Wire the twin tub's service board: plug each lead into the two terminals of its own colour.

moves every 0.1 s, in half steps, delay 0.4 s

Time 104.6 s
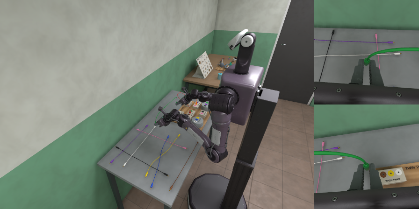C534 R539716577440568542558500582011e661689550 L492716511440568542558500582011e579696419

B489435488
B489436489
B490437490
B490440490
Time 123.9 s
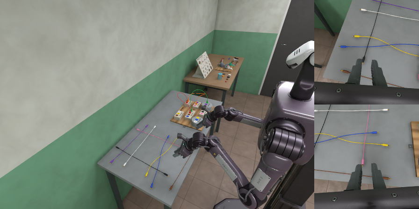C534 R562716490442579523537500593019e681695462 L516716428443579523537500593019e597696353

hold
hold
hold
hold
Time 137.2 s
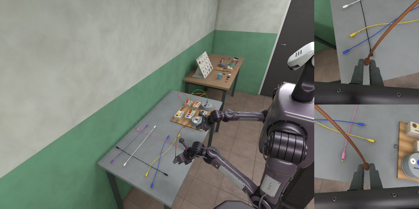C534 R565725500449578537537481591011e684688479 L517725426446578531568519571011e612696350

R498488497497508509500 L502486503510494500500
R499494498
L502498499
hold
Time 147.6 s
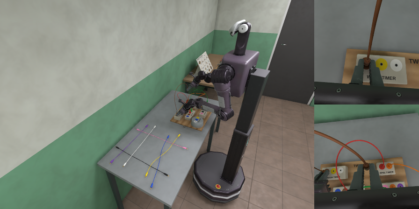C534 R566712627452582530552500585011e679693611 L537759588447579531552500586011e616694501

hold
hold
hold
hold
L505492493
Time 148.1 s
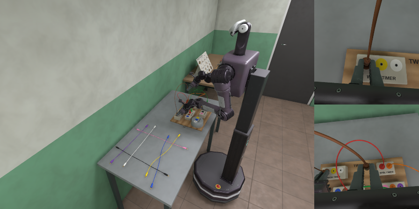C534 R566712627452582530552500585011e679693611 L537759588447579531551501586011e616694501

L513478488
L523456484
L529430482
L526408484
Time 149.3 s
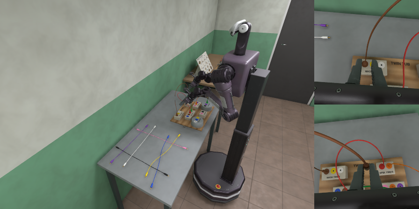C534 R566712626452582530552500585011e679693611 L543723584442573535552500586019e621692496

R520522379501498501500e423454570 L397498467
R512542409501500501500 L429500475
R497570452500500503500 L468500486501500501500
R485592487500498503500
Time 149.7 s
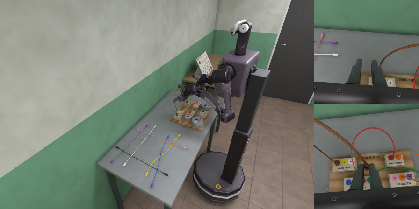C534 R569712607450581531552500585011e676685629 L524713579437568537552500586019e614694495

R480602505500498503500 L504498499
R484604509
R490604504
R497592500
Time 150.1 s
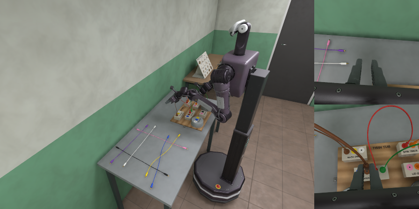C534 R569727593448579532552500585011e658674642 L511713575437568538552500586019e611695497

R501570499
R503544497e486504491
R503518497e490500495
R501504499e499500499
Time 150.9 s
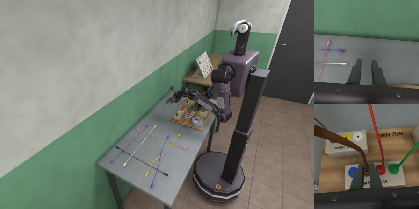C534 R566756594448579532552500586011e649675638 L511713575437568538552500586019e611695497

hold
hold
hold
hold
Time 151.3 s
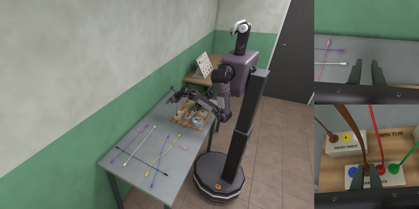C534 R566756594448579532552500585011e649675638 L511713575437568538552500586019e611695497

hold
hold
hold
hold
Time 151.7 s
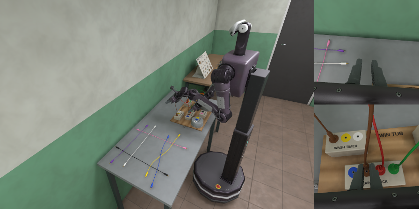C534 R566756594448579532552500585011e649675638 L511713575437568538552500586019e611695497

hold
R503500497501500501500
R504504496
R506508495
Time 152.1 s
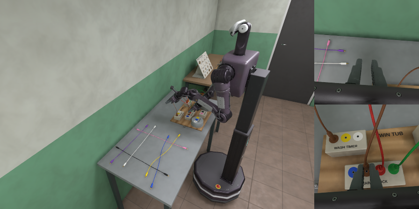C534 R566756594448579532552500585011e649675638 L511713575437568538552500586019e611695497

R506510495
R504510496
R502512496
R501508499
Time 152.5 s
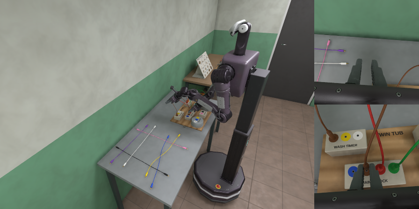C534 R567757594447579532552500585011e648675638 L511713575437568538552500586019e611695497

R503506500
R503504500
hold
hold
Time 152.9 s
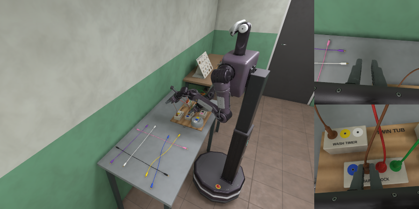C534 R567759593447579532552500585011e648676637 L511713575437568538552500586019e611695497

hold
R504506499
R504512499
R504518499
R506522500
R506524500499500496500
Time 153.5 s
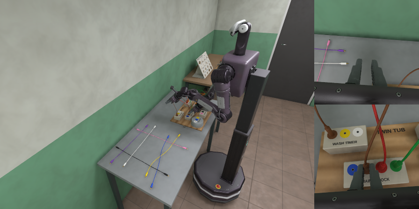C534 R567759593447578532552500585011e647676637 L511713575437568538552500586019e611695497

R506522500
hold
hold
R504514499
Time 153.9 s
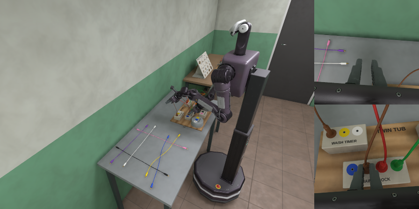C534 R567761593446578533552500585011e647676636 L511713575437568538552500586019e611695497

R504508499
R504500499
R501496499499500499500
R501494499
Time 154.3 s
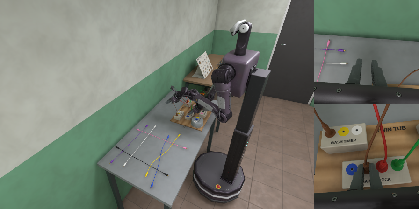C534 R567762593447578533553500585011e647677636 L511713575437568538552500586019e611695498

L504498499
hold
hold
R501494499501500501510
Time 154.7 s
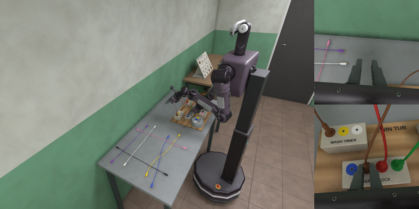C534 R567762593448579532552500585011e648677636 L511713575437568538552500586019e611695497

R501494499501500501508
hold
hold
hold
hold
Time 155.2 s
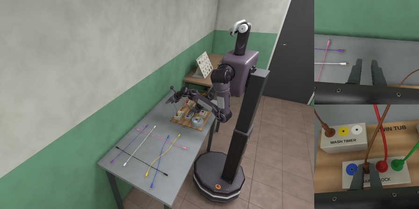C534 R567762593448579532552500585011e648677636 L511713575437568538552500586019e611695497

R506498497
R512488495
R520470490
R528442483
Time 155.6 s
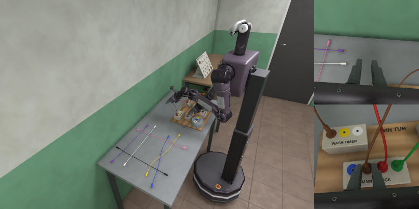C534 R567761593447579532552500585019e648677636 L511713575437568538552500586019e611695497

R531416480
R523396487
R512384495
R506380497
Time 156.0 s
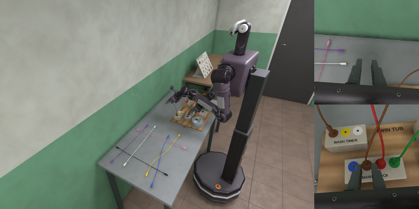C534 R571754591447579532552500585019e648674639 L511713575437568538552500586019e611695497

R501386501
R498404518
R495426542
R492458577
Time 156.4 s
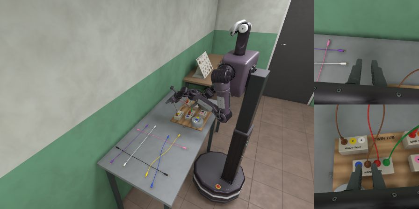C534 R574729589447579532552500585019e653671644 L511713575437568538552500586019e611695497

R488484606
R489498613501500501500
R491500603
R491500600501500501500
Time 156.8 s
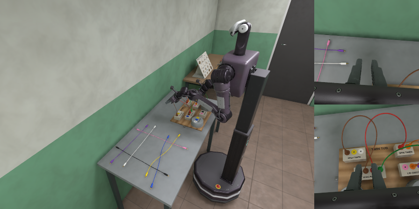C534 R573713595448579532552500585019e661673644 L511713575437568538552500586019e611695497

R488500603
R491504606
R493504587
R496502561
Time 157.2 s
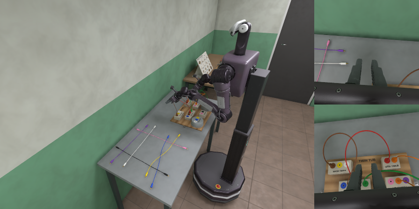C534 R570712619447579532552501585019e682684630 L511713575437568538552500586019e611695497

R498500531
hold
hold
hold
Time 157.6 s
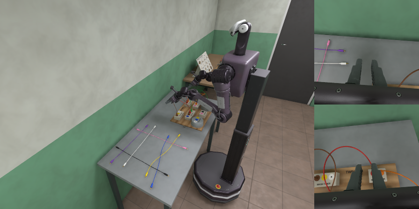C534 R568713640447579532552500586019e682694603 L511713575437568538552500586019e611695498

hold
hold
B500502500
B500506502
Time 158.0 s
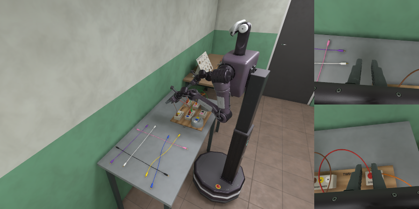C534 R568713642447578532552500585019e681695603 L511713575437568538552500586019e611695497

B501514503
L499498496500500500500 B502522505
L496500493 B503529507
B504535509
B505542510
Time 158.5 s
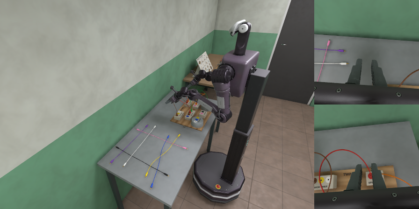C534 R567713641447578532552501586019e679694601 L510713574437568538551500586019e609695495

L500500497 B505547511
B505552512
B505556513
B505560514
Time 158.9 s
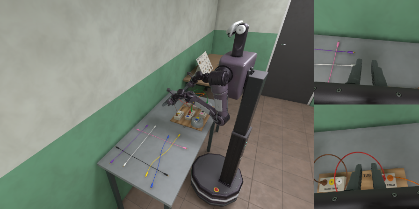C534 R556713631446578531550500586019e670694595 L501713563436568536550500587019e602695488

B505562514
B506564515
B506564515
B506565515
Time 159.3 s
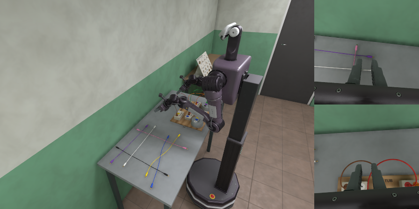C534 R536713612445578529547501588019e652694580 L484713542435568534547501588019e588695470

B506563515
B506562515
B506559514
B505556513
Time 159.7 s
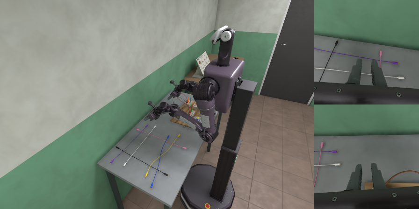C534 R510713583444578526542500591019e625694555 L461713511433568531542500591019e567695442

B505551512
B504546511
B504540509
B503534508
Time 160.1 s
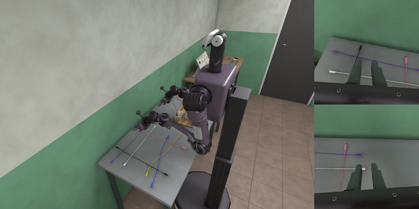C534 R491713561443578524539500592019e609694540 L445713486432568528538500592019e555695425

B503527506
B502520505
B501513503
hold
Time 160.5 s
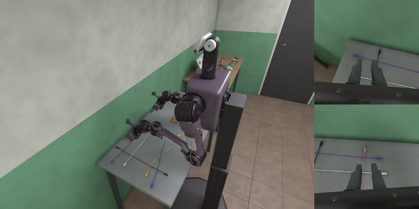C534 R475713540442578522536500593019e594694524 L432713464432568526535500594019e544695407

hold
hold
hold
hold
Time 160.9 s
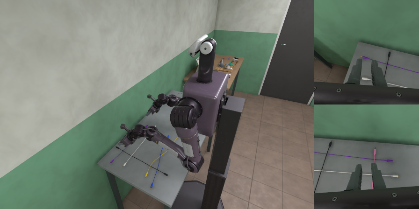C534 R468713531442578521534500594019e588694516 L426713455431568525534500594019e539695399

hold
hold
hold
hold
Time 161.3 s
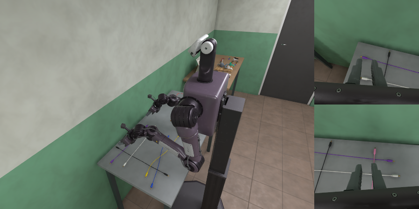C534 R469713532442578521534500594019e588694516 L426713455431568525534500594019e539695399

R504504502501498497517 L503502501497502499517
R505510504503494493500 L502508499493506500500
R508518509507490489500 L502516499487510498500
R509526515511484484500 L502524499481514495500
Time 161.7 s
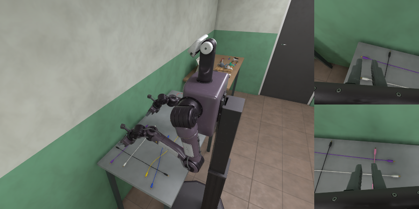C534 R469713531442578521534500594019e588694516 L426713455431568525534500594019e539695399

R513538522514480477500 L502534499474520495500
R515548526518474471500 L503542501466526494500
R518556531521468464500 L504550502458530492500
R520560534525464460500 L505556501453534491500
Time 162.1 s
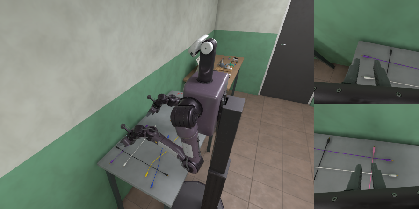C534 R470716533446581521528495596020e586695515 L426716455433571523539507592036e536695396

R519562535525462457500 L504558500449538489500
R519562535526460454500 L503558501446540488500
R519560535526460454500 L503558501444542489500
R519560535527460456500 L503556501444542489500
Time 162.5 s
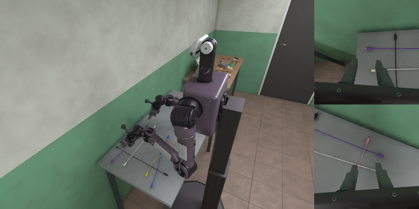C534 R472726539459588522508479597036e582695517 L427725456440578517555525580036e526696390

R519560533527460456500 L504556502446540488500
R520560534526460454500 L504556502446540488500
R517558532526460454500 L504556502444542489500
R514556527527460456500 L502554503444542489500
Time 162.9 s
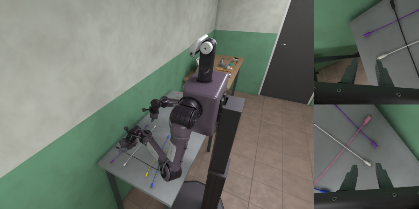C534 R476740547482593532469464588036e575692528 L427738456449586499577546544036e505692385

R512548523525460457500 L502550503446540488500
R509538518525462457500 L502544503446540488500
R505528509523464461500 L502534503449540489500
R502518503521468464500 L501524502452538489500
